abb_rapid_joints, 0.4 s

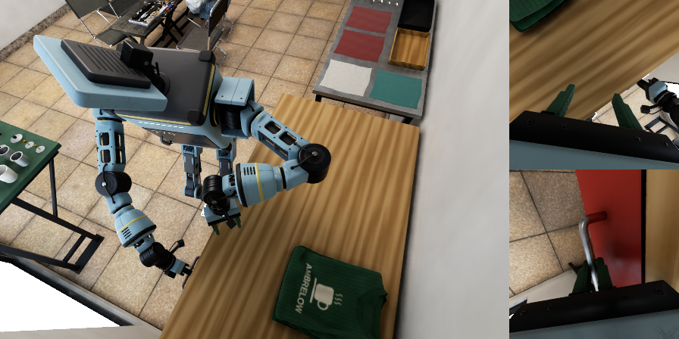R joints 83 -6 -93 39 94 -42 -134, 562 115 707, 10 52 -85, 15 83 53, 12. L joints 118 62 -97 133 75 -89 101, 412 277 965, 23 12 -97, 49 -87 1, 69. Torso joints 438. Base. Camera 661 473 1852, -49 -15 -86, -20 98 -5
T_ROB_R: MoveAbsJ [83.4,-6.0,-92.9,38.7,93.6,-41.7,-134.1], vmax, fine, tool0;
T_ROB_R: g_MoveTo 11.7;
T_ROB_L: MoveAbsJ [117.6,62.3,-96.5,132.9,75.1,-89.0,100.6], vmax, fine, tool0;
T_ROB_L: g_MoveTo 68.9;
Set_torso [437.7];
Set_base [0.0,0.0,0.0];

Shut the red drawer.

T_ROB_R: MoveAbsJ [83.1,-4.9,-92.3,40.3,93.6,-41.2,-134.6], vmax, fine, tool0;
T_ROB_R: g_MoveTo 28.4;
T_ROB_L: MoveAbsJ [117.6,61.9,-96.2,134.5,75.3,-89.7,102.3], vmax, fine, tool0;
T_ROB_L: g_MoveTo 74.9;
Set_base [0.2,0.4,0.1];
